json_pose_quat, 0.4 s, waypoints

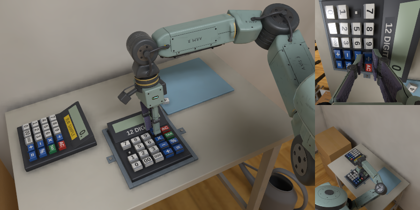R 569 259 879, -16 -1 -99, 99 6 -16, 20. Base. Camera -9 459 1510, 70 -26 -67, -38 -92 -4
{"arm": {"position": [0.569, 0.259, 0.879], "rotation": [0.053, -0.681, -0.728, 0.059], "gripper": 0.020}, "base": [0.000, 0.000, 0.000]}

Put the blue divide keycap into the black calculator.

{"arm": {"position": [0.569, 0.260, 0.872], "rotation": [0.054, -0.682, -0.727, 0.058], "gripper": 0.015}, "base": [0.000, 0.000, 0.001]}
